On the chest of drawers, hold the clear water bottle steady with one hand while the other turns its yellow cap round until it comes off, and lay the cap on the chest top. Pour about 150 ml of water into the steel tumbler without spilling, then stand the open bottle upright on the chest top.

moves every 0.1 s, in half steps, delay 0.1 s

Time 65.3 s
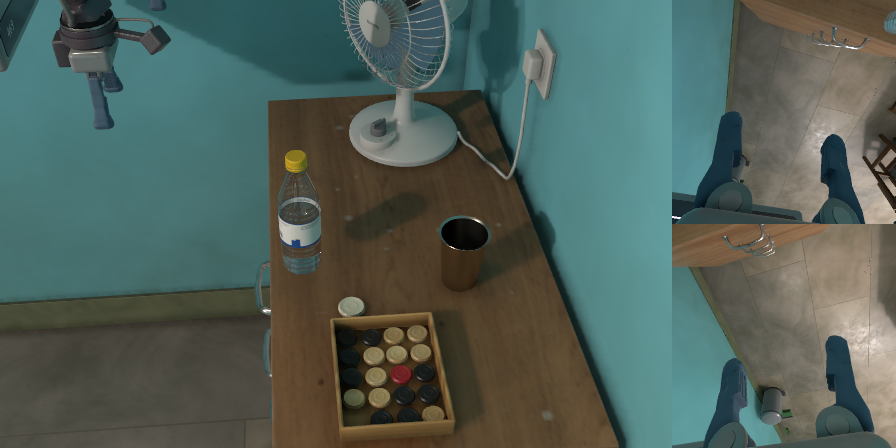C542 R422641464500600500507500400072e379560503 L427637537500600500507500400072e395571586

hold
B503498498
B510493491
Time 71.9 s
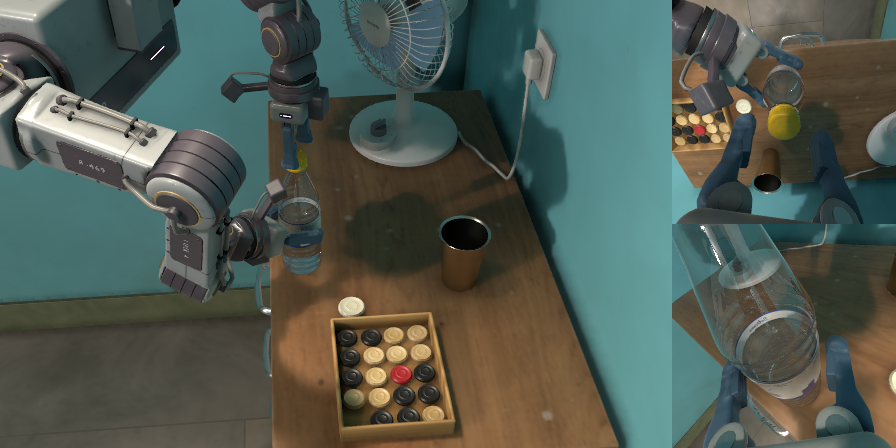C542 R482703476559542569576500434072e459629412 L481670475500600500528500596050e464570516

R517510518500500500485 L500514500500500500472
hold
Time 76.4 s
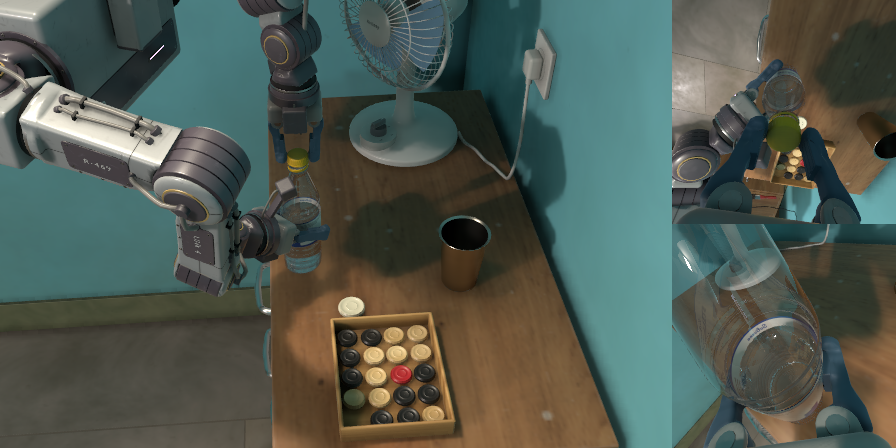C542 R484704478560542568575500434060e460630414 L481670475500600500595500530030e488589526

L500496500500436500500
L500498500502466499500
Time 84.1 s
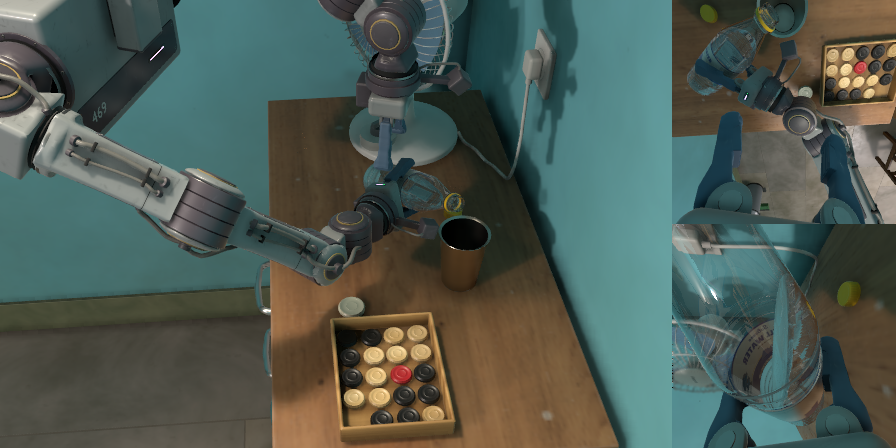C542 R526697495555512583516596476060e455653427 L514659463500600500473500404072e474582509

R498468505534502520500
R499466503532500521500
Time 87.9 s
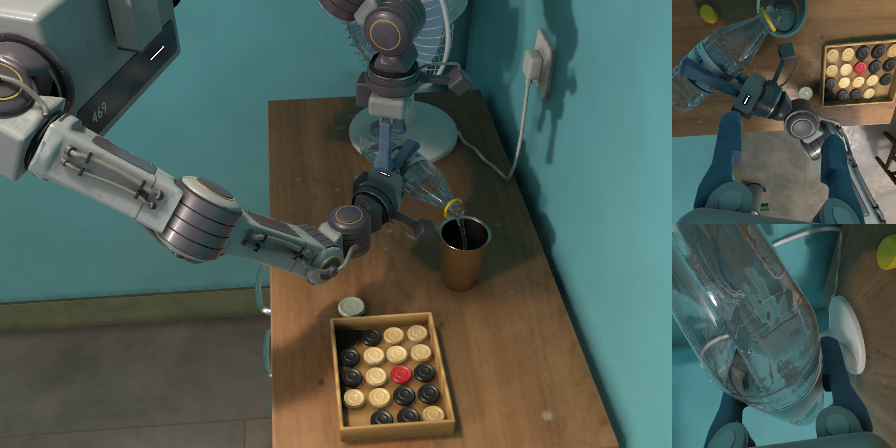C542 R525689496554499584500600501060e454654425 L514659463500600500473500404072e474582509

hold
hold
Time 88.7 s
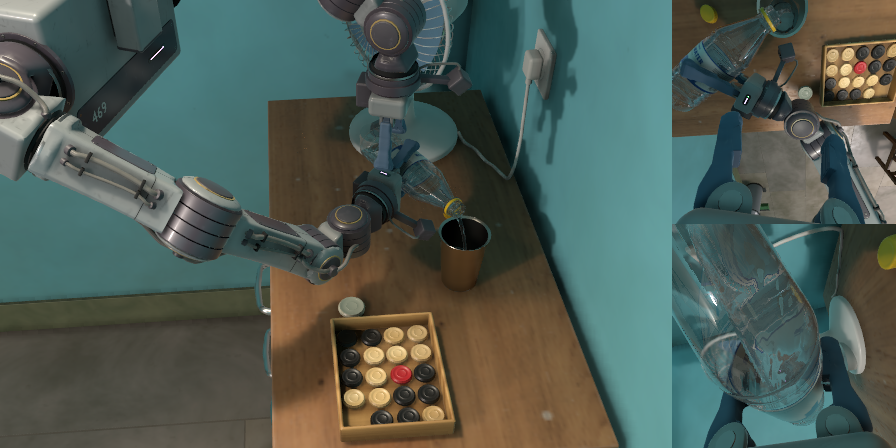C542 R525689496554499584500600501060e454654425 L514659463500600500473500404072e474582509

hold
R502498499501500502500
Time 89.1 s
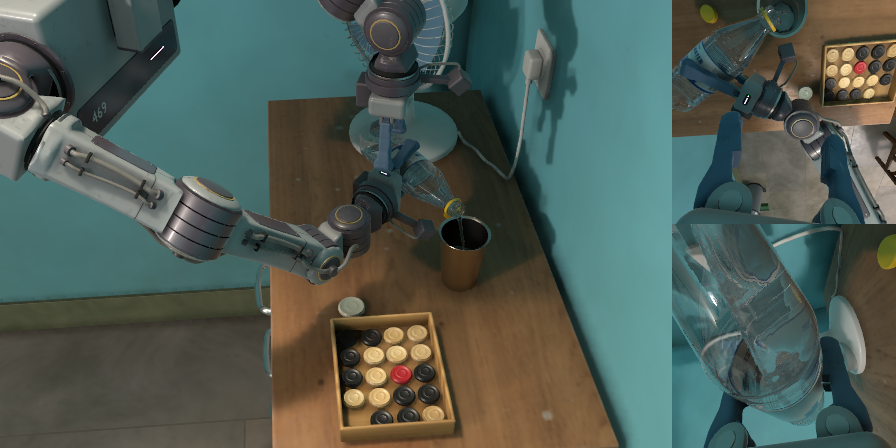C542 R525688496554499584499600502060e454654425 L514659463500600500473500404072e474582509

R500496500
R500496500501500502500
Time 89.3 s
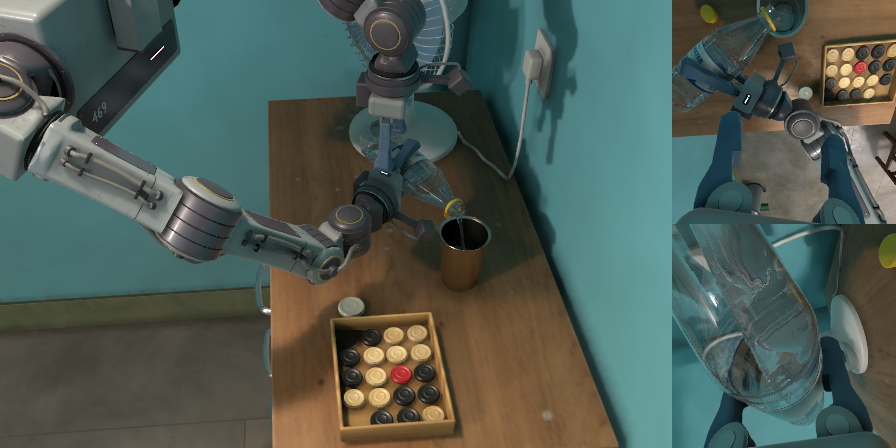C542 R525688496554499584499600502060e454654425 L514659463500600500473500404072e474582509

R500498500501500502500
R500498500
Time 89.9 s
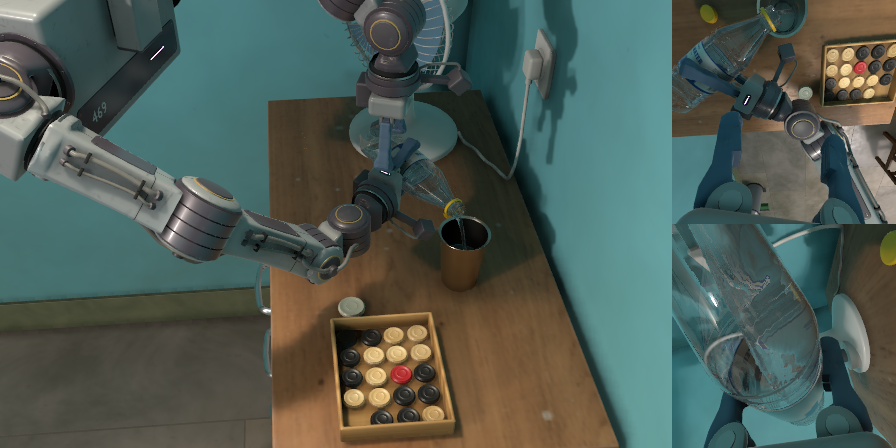C542 R525688496554498584498600503060e454654425 L514659463500600500473500404072e474582509

R501498502
hold
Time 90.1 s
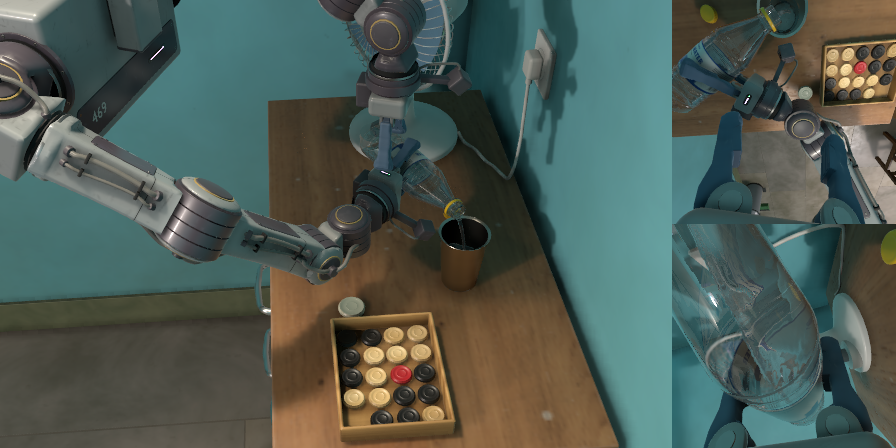C542 R525688496554498584498600504060e454655425 L514659463500600500473500404072e474582509

hold
R500498500501500502500
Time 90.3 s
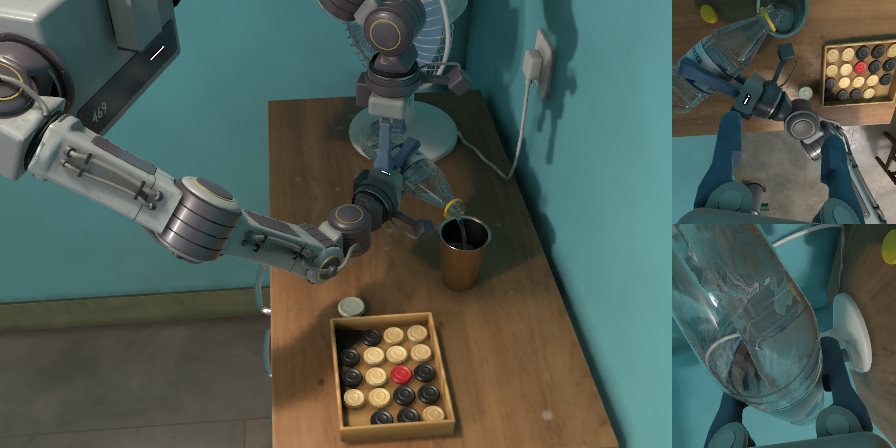C542 R525688496554498584498600504060e454654425 L514659463500600500473500404072e474582509

R500500500500500500500
R500512500489500492500
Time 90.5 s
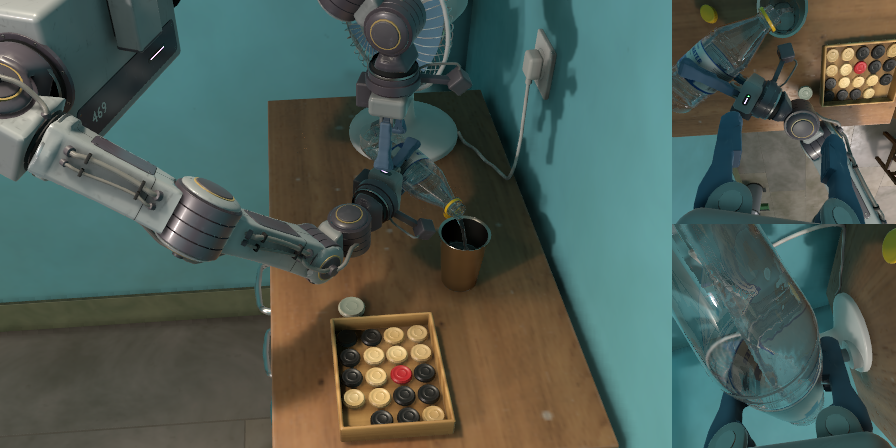C542 R525688496554498584497600504060e454654425 L514659463500600500473500404072e474582509

R500528500474500482500
R500540500464500476500
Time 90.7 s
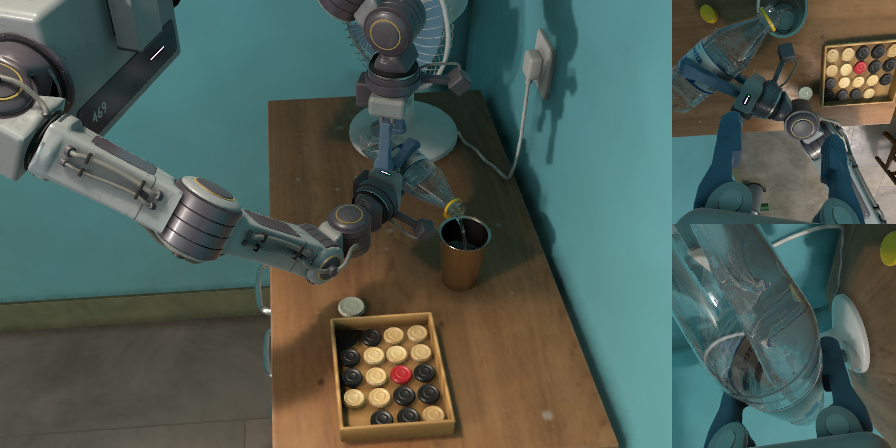C542 R525689496554500584501600499060e454654425 L514659463500600500473500404072e474582509

R501544497461500473500
R503542494461500473500
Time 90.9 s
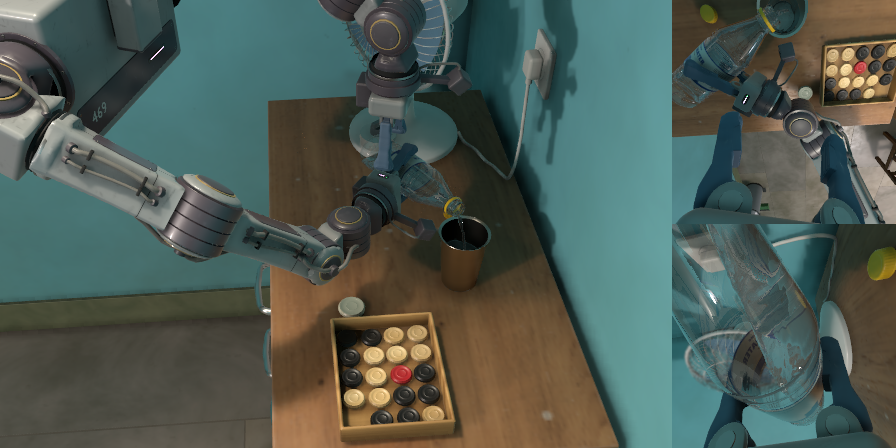C542 R525693496555506584509599488060e454654426 L514659463500600500473500404072e474582509

R507536492461500473500
R508528489461500473500
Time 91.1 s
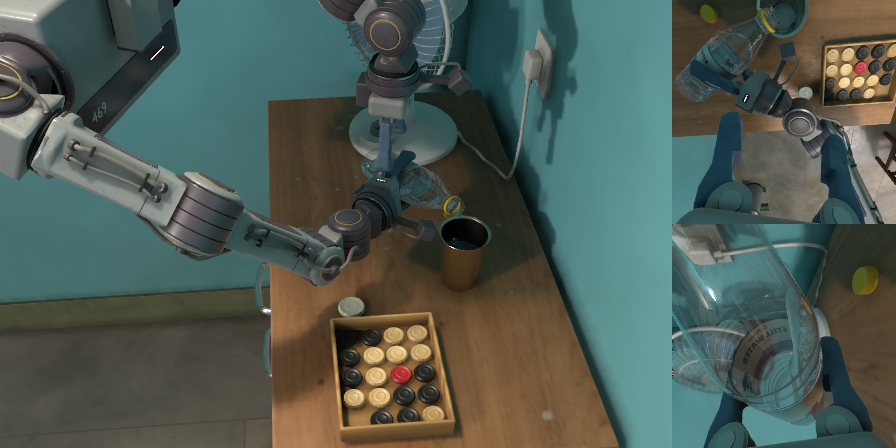C542 R526696495555511583516596477060e455653427 L514659463500600500473500404072e474582509

R511520487459500474500
R510512485459500474500
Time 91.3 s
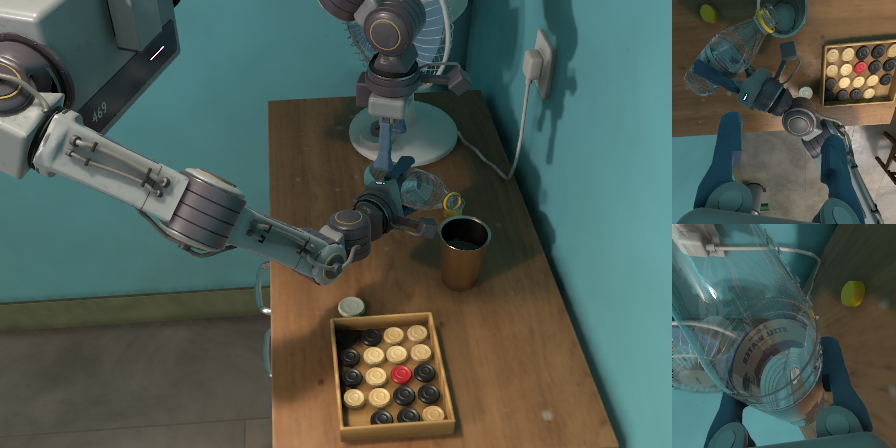C542 R527699494557517581525589463060e456652427 L514659463500600500473500404072e474582509

R509504488461500473500
R506498490461500473500
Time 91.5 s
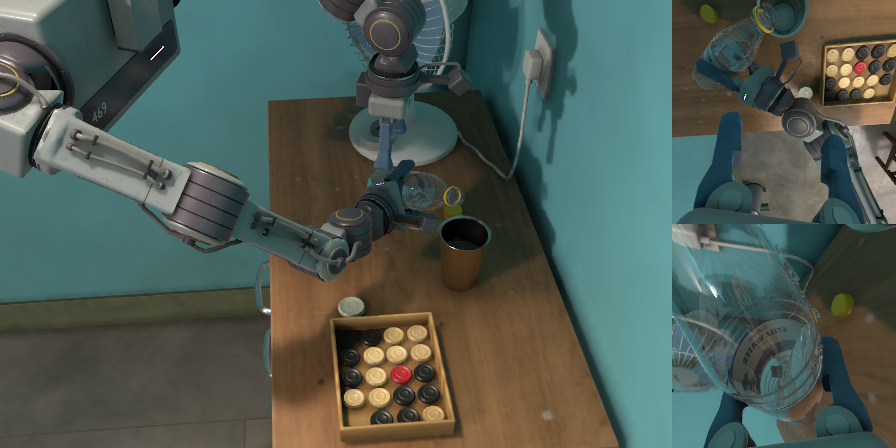C542 R527699493558522578532582453060e457648426 L514659463500600500473500404072e474582509

R503494494460500472500
R504492495461500473500
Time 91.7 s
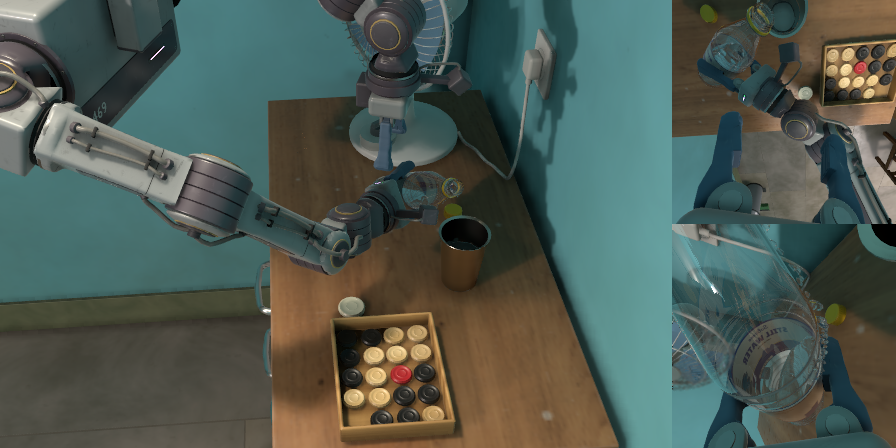C542 R528699492560527575538573444060e459644426 L514659463500600500473500404072e474582509

R503492496461500473500
R503492496461500473500
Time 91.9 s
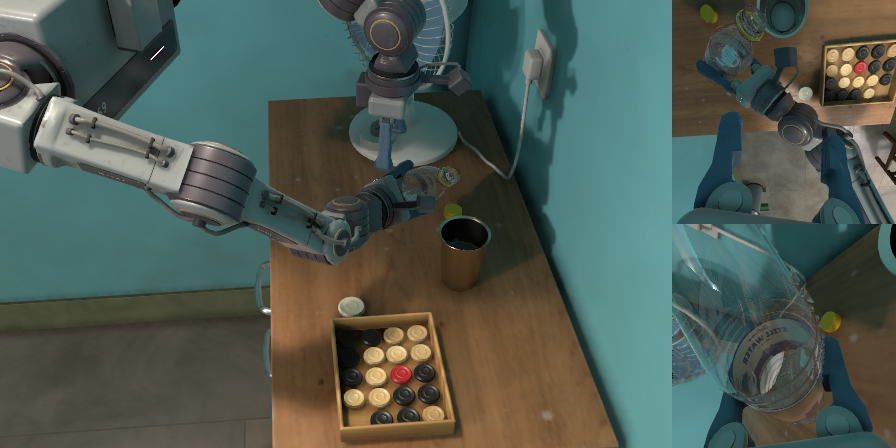C542 R528698492562529573542566438060e460640426 L514659463500600500473500404072e474582509

R500490496461500473500
R501490497461500473500e511460508
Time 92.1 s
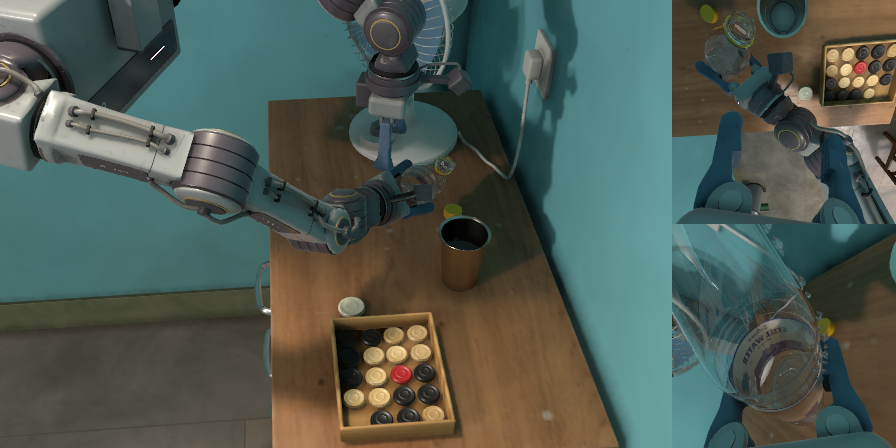C542 R528697492564533569547555431060e461636427 L514659463500600500473500404072e474582509

R501490497461500473500
R502492499461500473500
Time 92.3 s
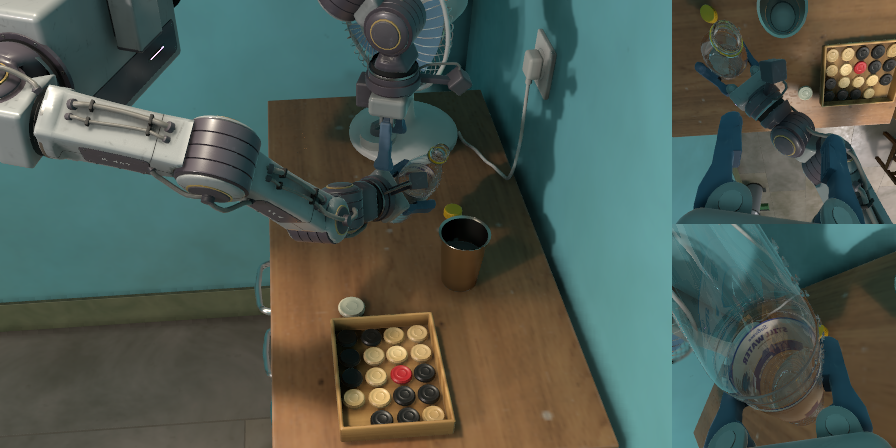C542 R528697492567535566550543425060e462633428 L514659463500600500473500404072e474582509

R502492499458500473500
R504494498458500473500
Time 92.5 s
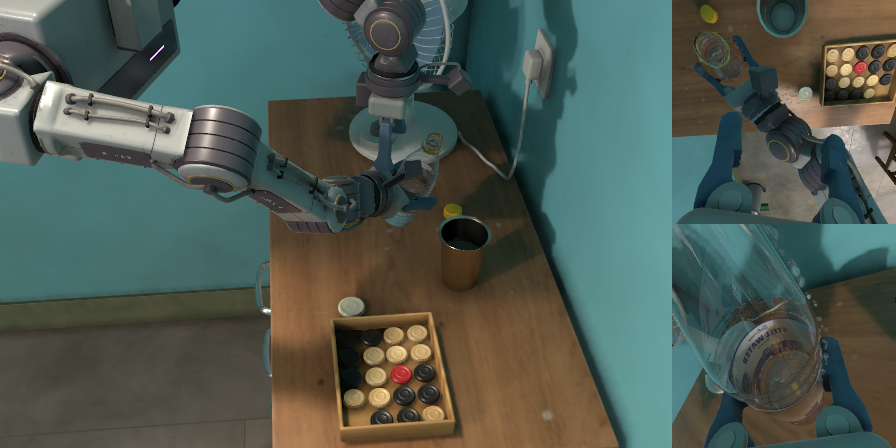C542 R528696492570538560554527420060e463630429 L514659463500600500473500404072e474582509

R503498496461500473500
R501508497464500476500e502494517
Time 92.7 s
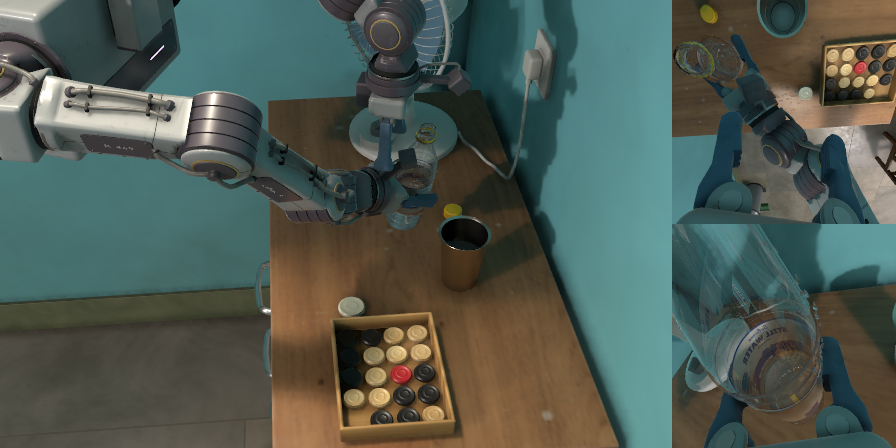C542 R528696491573539557555516418060e463627431 L514659463500600500473500404072e474582509

R501520497472500481500e500516509
R500532500482500487500
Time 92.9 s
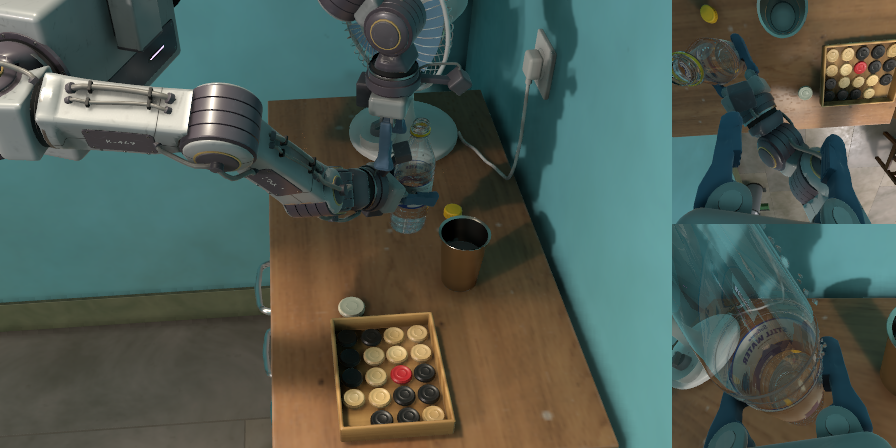C542 R528698491576539553556503417060e463627432 L514659463500600500473500404072e474582509

R500538500
R500532500496500497500
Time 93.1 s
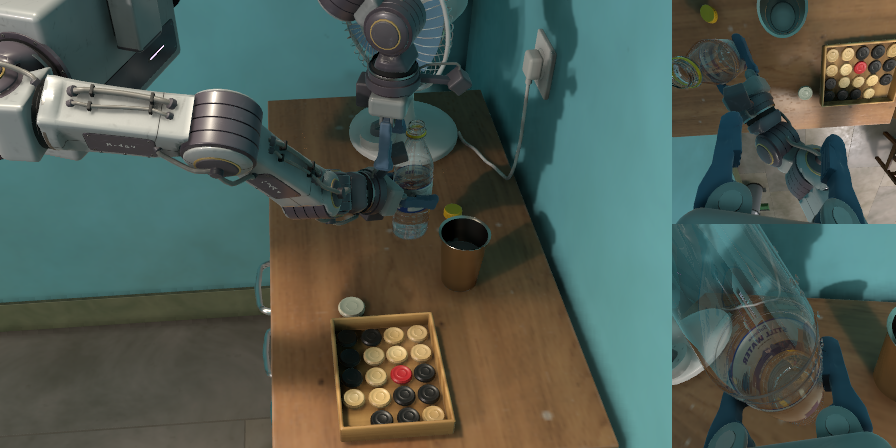C542 R529700491576539552556500417060e463631433 L514659463500600500473500404072e474582509

R500522500
R500512500
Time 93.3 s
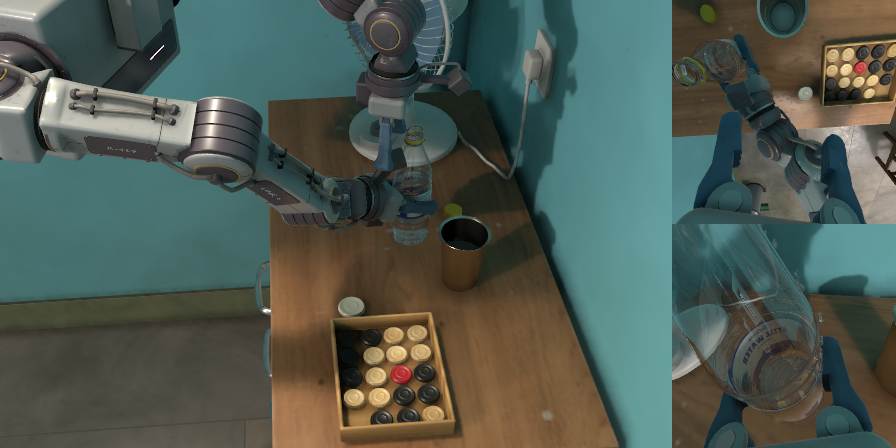C542 R529702491576539551556500417060e463633434 L514659463500600500473500404072e475582509

hold
hold
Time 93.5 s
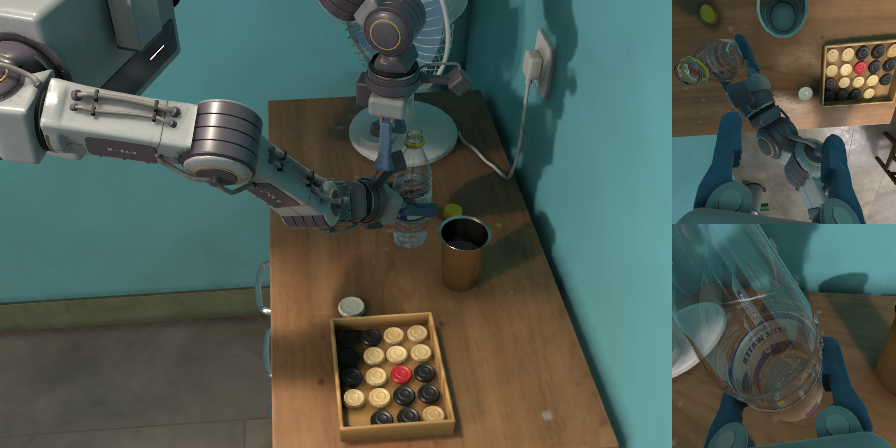C542 R529703491576539551556500417060e462633434 L514659463500600500473500404072e475582509

hold
hold
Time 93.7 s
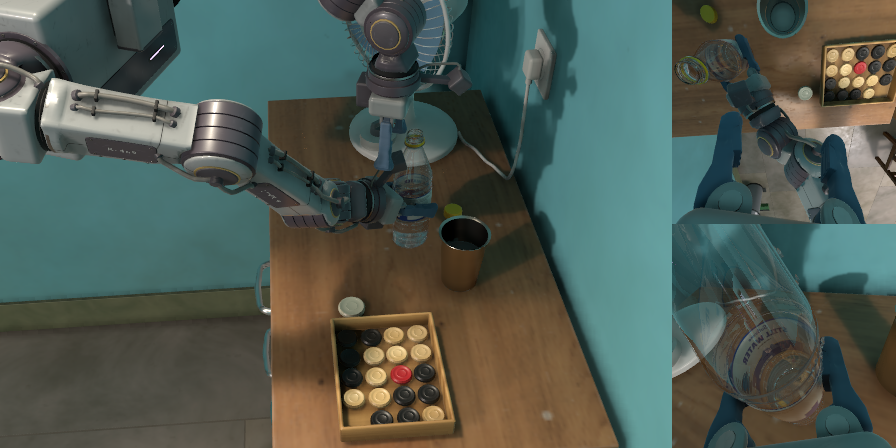C542 R529703491576539551556500417060e462633434 L514659463500600500473500404072e475582509

hold
hold
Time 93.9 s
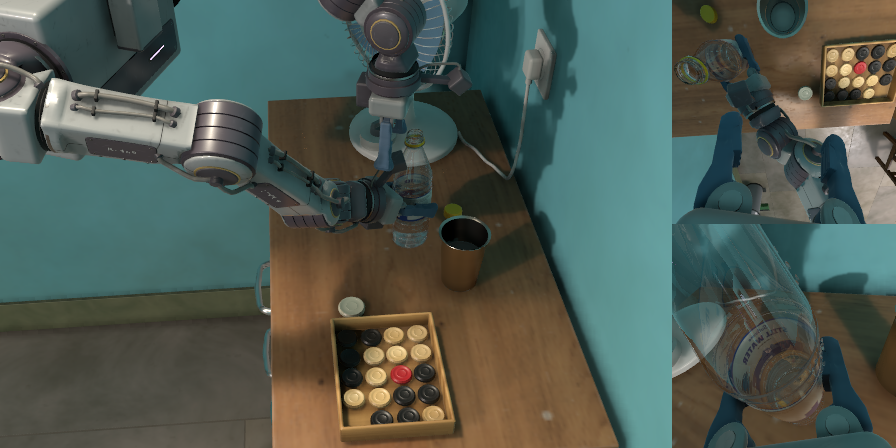C542 R529703491576539551556500417060e462633434 L514659463500600500473500404072e475582509

hold
hold
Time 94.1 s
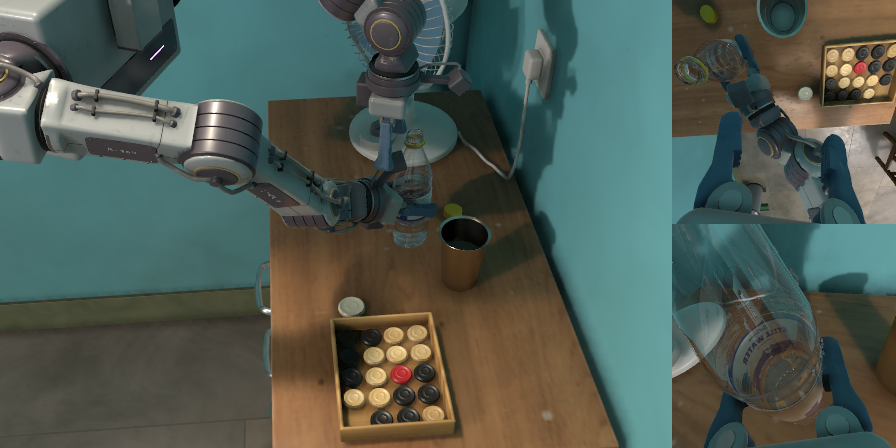C542 R529703491576539551556500417060e462633434 L514659463500600500473500404072e475582509

R500502500500500500512
hold
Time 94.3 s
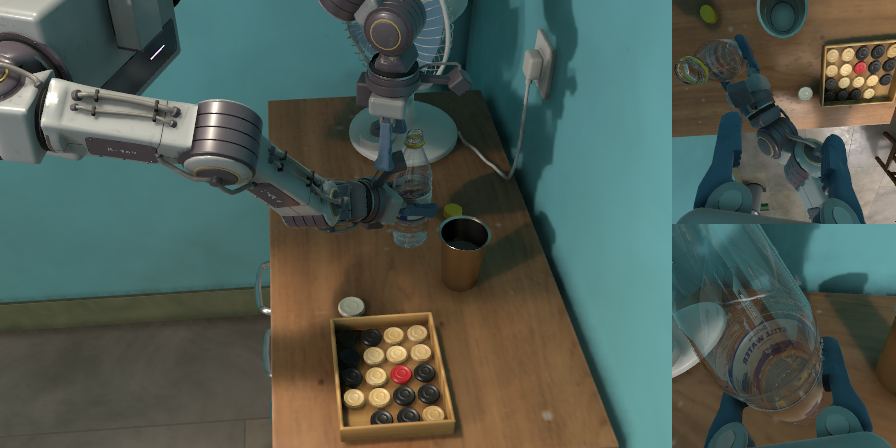C542 R529703491576539551556500417060e462633434 L514659463500600500473500404072e475582509

hold
hold
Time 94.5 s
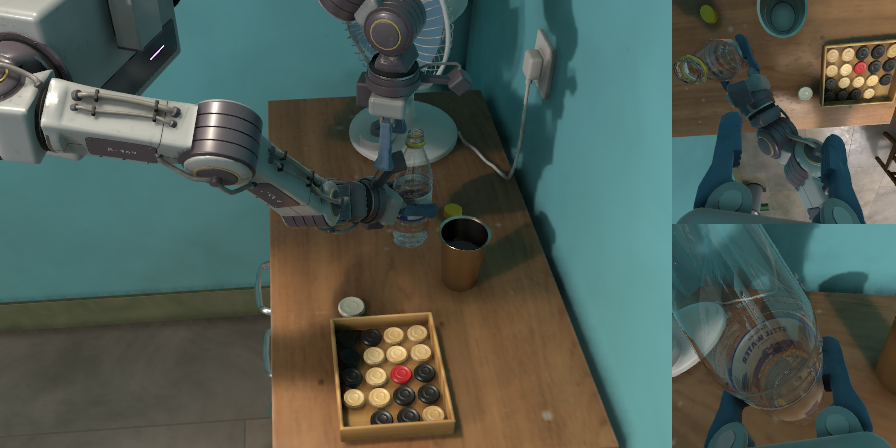C542 R529703491576539551556500417067e462633434 L514659463500600500473500404072e475582509

hold
hold
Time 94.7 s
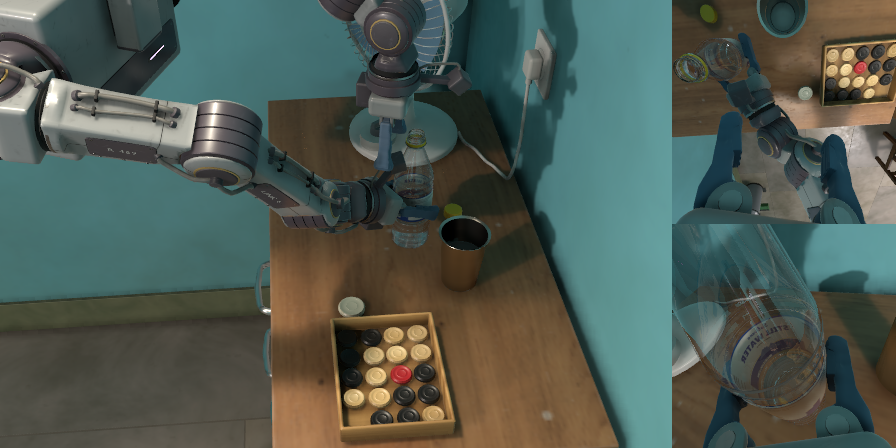C542 R529703491576539551556500417072e462633434 L514659463500600500473500404072e475582509

hold
R490494494
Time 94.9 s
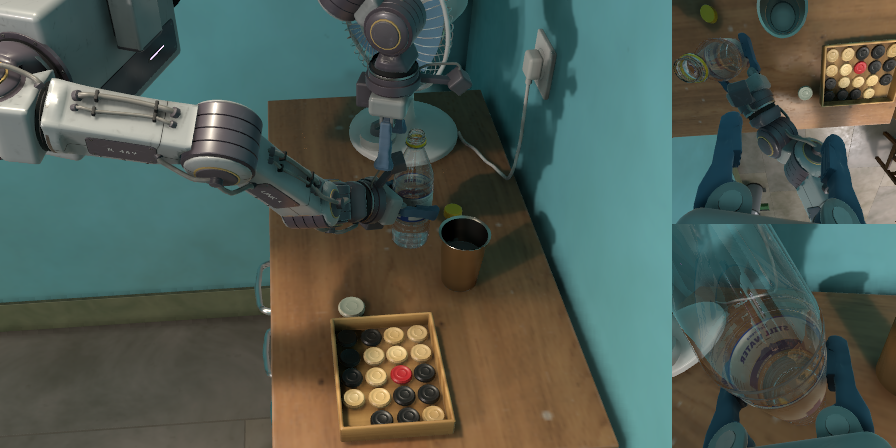C542 R529703491576539551556500417072e462633434 L514659463500600500473500404072e475582509

R479488486
R462480473
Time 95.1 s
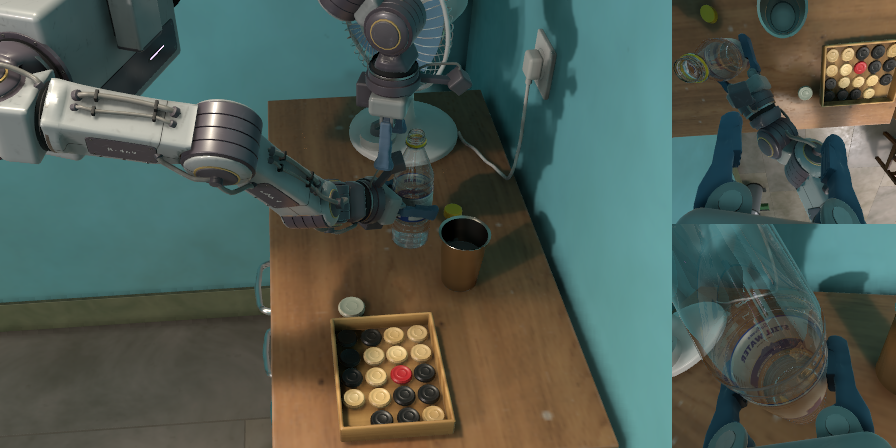C542 R526702490576539551556500417072e463632433 L514659463500600500473500404072e475582509

R448472462
R438458456
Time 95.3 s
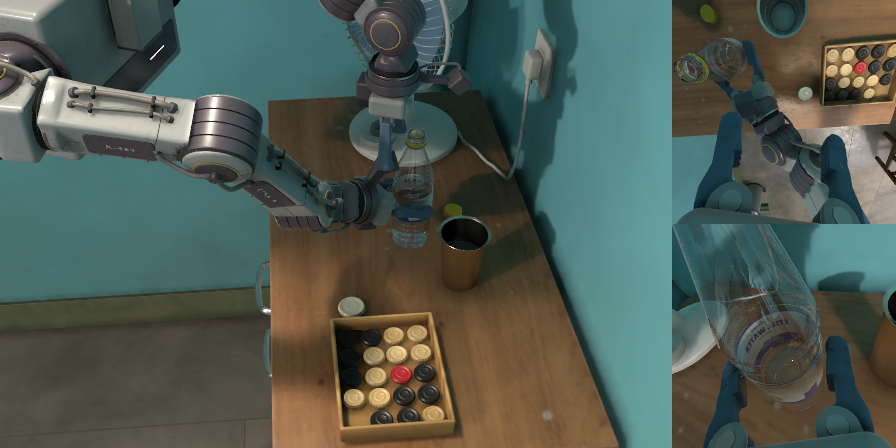C542 R523701488576539551556500417072e463628430 L514659463500600500473500404072e475582509

R434442454
R438426456
